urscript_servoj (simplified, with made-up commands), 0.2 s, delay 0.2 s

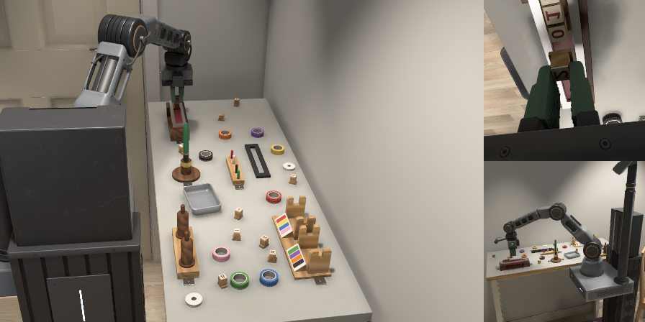R joints 27 37 79 0 64 -28, 539 -243 953, 1 0 -100, 2 -100 0, 14. Torso joints 462. Base. Camera -1121 -161 1729, 84 -15 -52, -15 -99 5
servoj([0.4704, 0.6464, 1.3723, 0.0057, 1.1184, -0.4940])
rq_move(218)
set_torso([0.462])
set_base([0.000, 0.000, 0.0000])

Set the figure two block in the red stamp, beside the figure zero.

servoj([0.4681, 0.6815, 1.3701, 0.0055, 1.0860, -0.4919])
rq_move(255)
